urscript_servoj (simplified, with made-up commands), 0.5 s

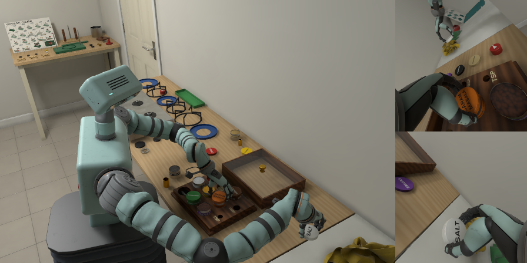R joints 57 60 -36 77 89 -73 27, 631 -340 115, 0 0 -100, 97 26 0, 52, tips 13 7 104, 19 72 105, 6 71 105. L joints 62 28 -59 116 66 -99 81, 417 -45 70, 0 0 -100, -79 61 0, 51, tips 12 -6 105, 20 -70 106, 5 -70 104. Torso joints 254. Base. Camera 117 -1016 969, 19 84 -51, 97 -25 -4
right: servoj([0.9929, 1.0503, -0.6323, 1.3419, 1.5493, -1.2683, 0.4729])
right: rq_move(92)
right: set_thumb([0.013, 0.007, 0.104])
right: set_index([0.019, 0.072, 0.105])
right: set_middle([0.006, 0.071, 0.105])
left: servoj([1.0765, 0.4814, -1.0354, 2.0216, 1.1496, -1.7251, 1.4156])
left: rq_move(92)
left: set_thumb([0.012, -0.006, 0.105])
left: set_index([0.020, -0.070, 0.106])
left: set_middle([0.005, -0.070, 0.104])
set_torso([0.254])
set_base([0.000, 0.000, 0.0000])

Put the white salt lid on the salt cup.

right: servoj([0.9803, 1.0569, -0.6327, 1.3955, 1.5610, -1.2736, 0.4745])
right: rq_move(138)
right: set_thumb([0.014, 0.027, 0.101])
right: set_index([0.018, 0.062, 0.105])
right: set_middle([0.006, 0.061, 0.104])
left: servoj([1.0552, 0.4787, -1.0475, 2.0121, 1.1146, -1.7002, 1.3994])
left: rq_move(82)
left: set_thumb([0.012, -0.004, 0.105])
left: set_index([0.020, -0.072, 0.106])
left: set_middle([0.005, -0.071, 0.105])
set_base([0.000, 0.000, -0.0003])
